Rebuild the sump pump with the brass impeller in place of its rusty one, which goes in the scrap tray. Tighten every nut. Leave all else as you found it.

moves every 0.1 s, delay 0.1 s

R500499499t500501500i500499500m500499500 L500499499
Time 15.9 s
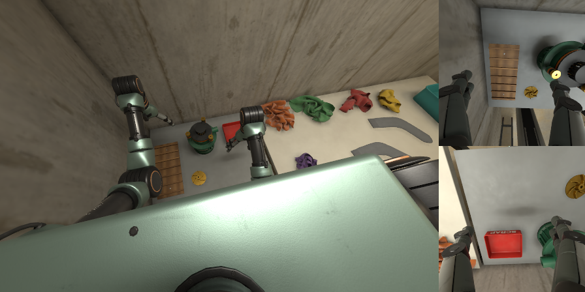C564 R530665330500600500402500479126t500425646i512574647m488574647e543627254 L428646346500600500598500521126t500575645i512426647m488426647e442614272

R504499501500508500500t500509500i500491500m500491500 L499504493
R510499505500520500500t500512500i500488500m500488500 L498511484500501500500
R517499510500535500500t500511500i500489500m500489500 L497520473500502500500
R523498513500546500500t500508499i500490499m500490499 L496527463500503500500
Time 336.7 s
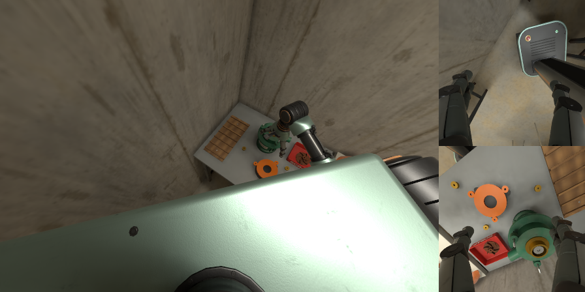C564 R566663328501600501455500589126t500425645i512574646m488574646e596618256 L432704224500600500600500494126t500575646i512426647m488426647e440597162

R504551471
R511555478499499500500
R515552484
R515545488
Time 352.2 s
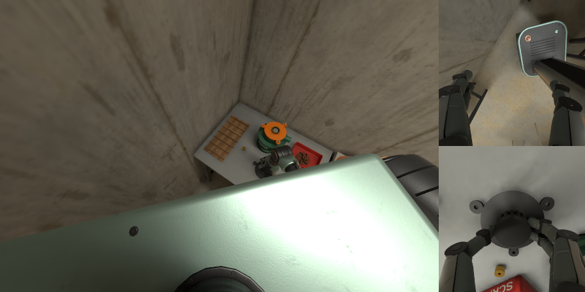C564 R571709311500600500465500594050t500467645i512534646m488533646e586622239 L432704224500600500600500494126t500575646i512426647m488426647e440597162

R500490499t500543480i500462487m500463487
R500479499t500541481i500463487m500464487
R501467497500499500500
R502457496500497500500t500540482i500464488m500465488
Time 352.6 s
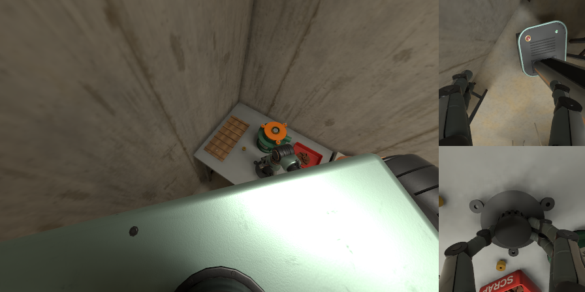C564 R571704311500600500465500594049t500467645i512534646m488533646e587621238 L432704224500600500600500494126t500575646i512426647m488426647e440597162

R503448494500496500500
R504440494500496500500
R504437496500495500500t500539483
R504438502499495500500i500465488
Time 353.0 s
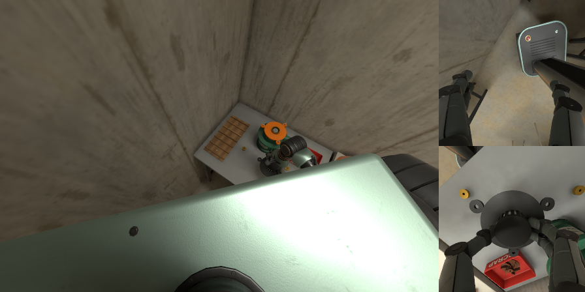C564 R572682309500600501460499592049t500467645i512534646m488533646e601614236 L432704224500600500600500494126t500575646i512426647m488426647e440597162

R505442513499495500500
R505449524499496500500
R506461539500496500500
R507475551500496500500
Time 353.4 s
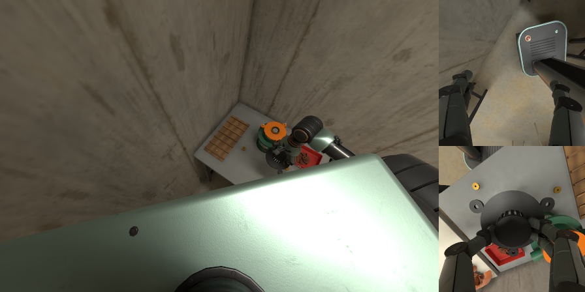C564 R574658317500600500454500589049t500467645i512534646m488533646e621597253 L432704224500600500600500494126t500575646i512426647m488426647e440597162

R508488559500496500500
R508496562500496500500
R508503560500496500500
R507506555
